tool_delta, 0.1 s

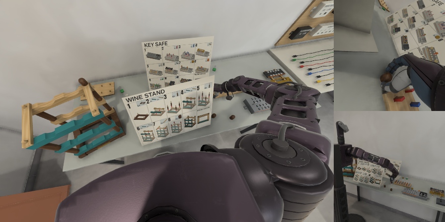R 289 624 432, 0 100 0, -83 0 56, 30, tips 13 19 104, 20 62 105, 5 62 105, -9 33 55, -18 32 50. Base. Camera 642, 0 89 45, 100 0 0

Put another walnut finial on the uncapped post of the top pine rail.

R499500503500500500492t500505499i500497500m500497500r500500499l500500500 B500500500
